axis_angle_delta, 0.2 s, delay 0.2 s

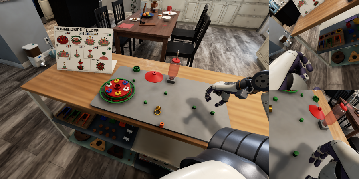R 247 -573 92, -1 0 -100, 100 -5 -1, 27, tips 15 26 124, 24 68 125, 6 68 125, -9 40 66, -21 39 59. L 450 340 76, 8 -4 -100, -90 42 -9, 23, tips 17 -20 106, 16 -73 108, 6 -44 74, -10 -40 66, -21 -39 59. Base. Head -33 44. Camera 119 -45 547, 61 -39 -69, -54 -84 0

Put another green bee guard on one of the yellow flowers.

right position: -2.2 -1.9 -0.7; rotation: -0.45 0.64 -0.62 0.7; gripper: 2.7; thumb: 0.0 0.0 0.0; index: 0.0 0.0 0.0; middle: 0.0 0.1 0.0; ring: 0.0 0.0 0.0; little: 0.0 0.0 0.0
left position: 0.0 0.0 0.0; rotation: 0.69 0.72 0.02 0.1; gripper: 2.3; thumb: 0.0 0.0 0.0; index: 0.0 0.0 0.0; middle: 0.0 0.0 0.0; little: 0.0 0.0 0.0
base: 0.0 0.0 0.0
